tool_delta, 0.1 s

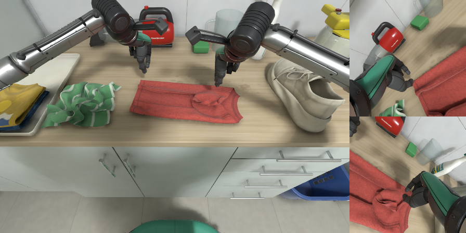R 131 341 396, -1 100 -5, 11 5 99, 0, tips 16 36 123, 16 58 124, 6 44 73, -10 40 65, -21 39 59. L -97 346 471, -1 100 -5, -20 -5 -98, 6, tips 15 -31 124, 15 -61 125, 7 -43 74, -10 -41 66, -22 -39 60. Base. Head 0 46. Camera 1293, 0 80 60, 100 0 0

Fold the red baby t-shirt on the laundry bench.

R501502511504500506499t500507498i501493497m500500500r500500499 L505505511495500497494t500492498i501509497m500500499r500500499l501500499 B500500500
